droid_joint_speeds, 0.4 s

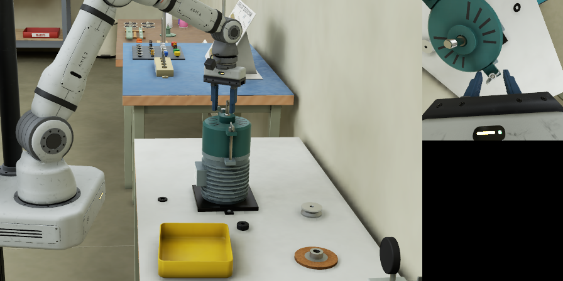R joints -38 23 94 0 62 148, 484 332 970, 0 1 -100, -94 35 0, 43. Torso joints 407. Base. Camera 558 -1609 1531, -5 95 -32, 100 6 3

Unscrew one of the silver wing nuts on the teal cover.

[0.00, 0.00, 0.00, -0.01, 0.00, 0.58, 0.94, 0.000, 0.000, 0.000, 0.000]
